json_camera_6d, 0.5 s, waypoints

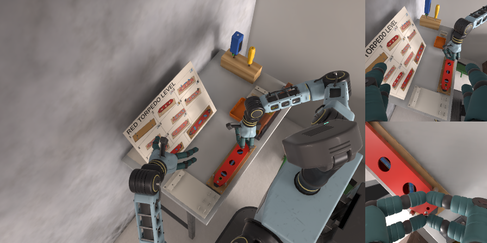R 256 92 1489, -9 66 74, -12 -75 65, 0, tips 19 -6 109, 19 7 109, -19 8 109, -19 -7 109. L -25 91 1118, 34 -32 88, 93 25 -27, 112, tips 19 66 131, 19 -66 131, -19 -66 131, -19 66 131. Base. Camera 2204, -3 -48 -88
{"right": {"position": [0.256, 0.092, 1.489], "rotation": [-0.989, 0.028, -0.144, -0.116, -0.748, 0.653], "gripper": 0.000, "thumb": [0.019, -0.006, 0.109], "index": [0.019, 0.007, 0.109], "middle": [-0.019, 0.008, 0.109], "ring": [-0.019, -0.007, 0.109]}, "left": {"position": [-0.025, 0.091, 1.118], "rotation": [0.137, -0.913, -0.384, 0.929, 0.253, -0.271], "gripper": 0.112, "thumb": [0.019, 0.066, 0.131], "index": [0.019, -0.066, 0.131], "middle": [-0.019, -0.066, 0.131], "ring": [-0.019, 0.066, 0.131]}, "base": [0.000, 0.000, 0.000]}

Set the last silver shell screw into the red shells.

{"right": {"position": [0.254, 0.095, 1.496], "rotation": [-0.990, 0.031, -0.140, -0.116, -0.748, 0.653], "gripper": 0.000, "thumb": [0.019, -0.005, 0.108], "index": [0.019, 0.005, 0.107], "middle": [-0.019, 0.006, 0.107], "ring": [-0.019, -0.004, 0.107]}, "left": {"position": [-0.025, 0.092, 1.118], "rotation": [0.137, -0.913, -0.384, 0.929, 0.254, -0.270], "gripper": 0.112, "thumb": [0.019, 0.066, 0.131], "index": [0.019, -0.066, 0.131], "middle": [-0.019, -0.066, 0.131], "ring": [-0.019, 0.066, 0.131]}, "base": [0.000, 0.000, 0.000]}
